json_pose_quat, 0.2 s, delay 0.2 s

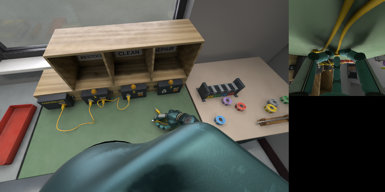R 218 -285 20, 61 43 -67, -23 90 37, 14, tips 0 -15 153, 15 8 153, -12 7 153. Base. Head -43 57. Camera 80 -48 704, 39 -37 -84, -69 -73 0
{"arm": {"position": [0.218, -0.285, 0.020], "rotation": [0.342, -0.041, 0.913, 0.219], "gripper": 0.014, "thumb": [0.000, -0.015, 0.153], "index": [0.015, 0.008, 0.153], "middle": [-0.012, 0.007, 0.153]}, "base": [0.000, 0.000, 0.000], "head": [-0.757, 0.999]}

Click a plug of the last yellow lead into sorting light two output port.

{"arm": {"position": [0.218, -0.285, 0.019], "rotation": [0.342, -0.040, 0.913, 0.220], "gripper": 0.000, "thumb": [0.000, -0.012, 0.151], "index": [0.009, 0.005, 0.150], "middle": [-0.005, 0.003, 0.150]}}
